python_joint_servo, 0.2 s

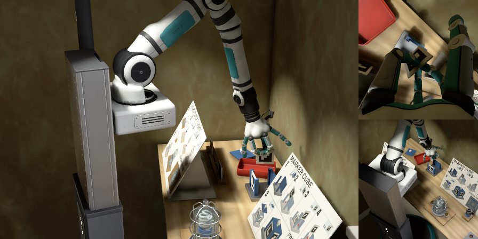R joints -6 47 117 -97 12 -137, 569 0 178, 31 -18 -93, -52 -85 -1, 2, tips 0 -8 132, 91 -30 145, 5 8 133, -6 8 133, -89 -29 145. Torso joints 872. Base. Camera -295 -1444 994, 31 87 -38, 94 -34 -2
arm.servo_j([-0.099, 0.815, 2.051, -1.701, 0.208, -2.387])
arm.gripper.move(0.002)
arm.move_thumb(0.000, -0.008, 0.132)
arm.move_index(0.091, -0.030, 0.145)
arm.move_middle(0.005, 0.008, 0.133)
arm.move_ring(-0.006, 0.008, 0.133)
arm.move_little(-0.089, -0.029, 0.145)
torso.move(0.872)
base.move(0.000, 0.000, 0.000)

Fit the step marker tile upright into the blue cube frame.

arm.servo_j([-0.061, 0.824, 2.062, -1.807, 0.213, -2.459])
arm.gripper.move(0.000)
arm.move_thumb(0.000, 0.009, 0.116)
arm.move_middle(-0.004, -0.006, 0.119)
arm.move_ring(0.004, -0.006, 0.118)
arm.move_little(-0.090, -0.029, 0.145)
